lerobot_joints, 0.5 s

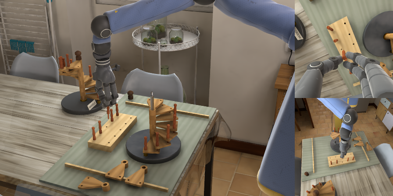R joints 106 9 -118 70 -71 22 -15, 925 5 925, 1 0 -100, -97 23 -1, 2, tips 0 -14 176, 15 14 178, -15 8 177. Torso joints 651. Base. Camera -166 1087 1735, 55 -69 -46, -79 -61 -3
{"j1.pos": 105.8, "j2.pos": 8.9, "j3.pos": -117.7, "j4.pos": 70.3, "j5.pos": -70.8, "j6.pos": 22.3, "j7.pos": -14.9, "grip.pos": 1, "thumb_x.pos": 0.0, "thumb_y.pos": -13.7, "thumb_z.pos": 175.8, "index_x.pos": 15.2, "index_y.pos": 13.9, "index_z.pos": 177.9, "middle_x.pos": -15.2, "middle_y.pos": 8.2, "middle_z.pos": 177.0, "t1.pos": 651.1, "forward.pos": 0.0, "left.pos": 0.0, "turn_left.pos": 0.0}

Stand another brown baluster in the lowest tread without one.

{"j1.pos": 117.1, "j2.pos": 17.4, "j3.pos": -117.5, "j4.pos": 89.9, "j5.pos": -71.0, "j6.pos": 25.3, "j7.pos": 21.0, "grip.pos": 0, "thumb_x.pos": 0.0, "thumb_y.pos": -11.1, "thumb_z.pos": 174.6, "index_x.pos": 15.2, "index_y.pos": 10.1, "index_z.pos": 176.8, "middle_x.pos": -15.2, "middle_y.pos": 8.2, "middle_z.pos": 177.0, "t1.pos": 650.9, "forward.pos": 0.0, "left.pos": 0.0, "turn_left.pos": 0.0}
